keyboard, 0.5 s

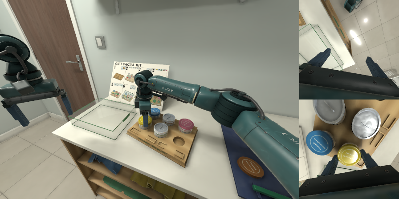R -22 340 404, 0 100 2, 8 2 -100, 69. L -346 225 283, 0 100 0, -87 0 -49, 110. Base. Camera 400, 0 49 87, 100 0 0

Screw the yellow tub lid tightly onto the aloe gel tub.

R> r2 e11 z15
